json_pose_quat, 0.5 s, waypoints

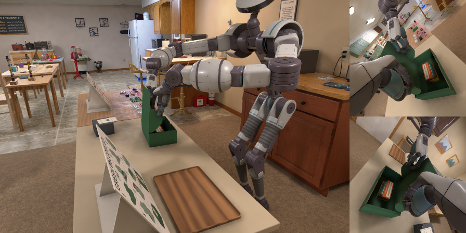R 770 -97 189, 25 -1 -97, 34 94 8, 0, tips 21 46 152, 32 61 152, 5 70 155. L 787 121 192, 25 -2 -97, -21 98 -7, 0, tips 19 -45 152, 32 -58 152, 6 -69 154. Base. Camera 1126 1207 586, -35 -87 -35, -93 38 -2
{"right": {"position": [0.770, -0.097, 0.189], "rotation": [0.124, 0.177, 0.976, 0.018], "gripper": 0.000, "thumb": [0.021, 0.046, 0.152], "index": [0.032, 0.061, 0.152], "middle": [0.005, 0.070, 0.155]}, "left": {"position": [0.787, 0.121, 0.192], "rotation": [0.125, -0.107, 0.986, -0.021], "gripper": 0.000, "thumb": [0.019, -0.045, 0.152], "index": [0.032, -0.058, 0.152], "middle": [0.006, -0.069, 0.154]}, "base": [0.000, 0.000, 0.000]}

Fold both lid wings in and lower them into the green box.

{"right": {"position": [0.751, -0.091, 0.174], "rotation": [0.222, 0.247, 0.943, 0.034], "thumb": [0.025, 0.071, 0.142], "index": [0.029, 0.046, 0.145], "middle": [0.006, 0.059, 0.149]}, "left": {"position": [0.768, 0.117, 0.177], "rotation": [0.221, -0.180, 0.958, -0.044], "thumb": [0.029, -0.070, 0.143], "index": [0.029, -0.044, 0.144], "middle": [0.006, -0.058, 0.148]}}
